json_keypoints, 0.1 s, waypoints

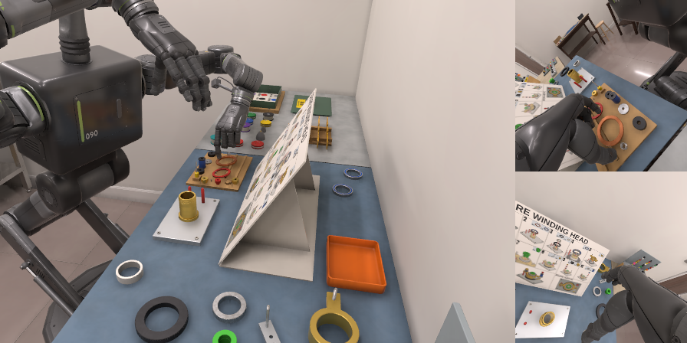R 430 -73 327, 0 0 -100, 100 0 0, 96, tips 15 -12 123, 21 106 124, 4 106 125, -13 107 122, -28 104 102. L 316 249 52, 0 0 -100, -7 100 0, 48, tips 15 -3 125, 15 -91 125, 6 -43 75, -10 -40 66, -21 -40 60. Base. Camera 857 -558 533, -41 77 -50, 87 49 3
{"right": {"points": [430.4, -72.9, 446.9, 372.1, -73.0, 327.1, 488.1, -73.2, 326.8], "thumb": [14.9, -12.0, 123.1], "index": [21.1, 105.6, 124.2], "middle": [3.9, 106.3, 125.3], "ring": [-12.6, 106.7, 121.6], "little": [-28.2, 104.3, 102.2]}, "left": {"points": [316.7, 249.2, 172.2, 313.8, 283.1, 52.2, 318.7, 214.9, 52.3], "thumb": [14.8, -3.4, 124.5], "index": [15.4, -90.5, 125.3], "middle": [6.1, -43.2, 74.6], "ring": [-10.1, -40.4, 66.0], "little": [-21.4, -39.5, 59.5]}, "base": [0.0, 0.0, 0.000]}

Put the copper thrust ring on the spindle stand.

{"right": {"points": [430.6, -73.4, 446.8, 372.4, -73.4, 326.9, 488.4, -73.6, 326.7]}, "left": {"points": [316.0, 247.6, 173.1, 313.1, 281.7, 53.1, 318.3, 213.2, 53.1], "thumb": [15.4, -3.3, 124.7], "index": [15.5, -90.7, 125.3], "middle": [6.1, -44.2, 74.2], "ring": [-10.1, -40.4, 66.8], "little": [-20.8, -39.7, 59.7]}, "base": [0.2, 0.4, 0.000]}
